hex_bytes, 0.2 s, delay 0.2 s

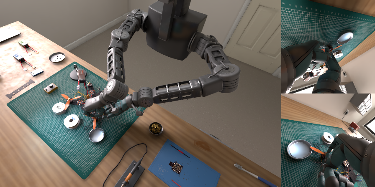R -195 683 391, -10 100 -2, -99 -10 -4, 0, tips 19 37 107, 19 55 108, 6 45 62, -10 43 55. L -159 633 400, -97 -18 -13, 19 -97 -11, 0, tips 33 -78 94, 29 -110 121, 5 -41 64, -10 -37 59. Base. Camera 1596, 4 78 62, 100 -5 0

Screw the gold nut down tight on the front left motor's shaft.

800800800800800800FC57F97B38187F484E81880080080080080080080881F768800800800FFF80080080080A80D804800800800800800800800800800
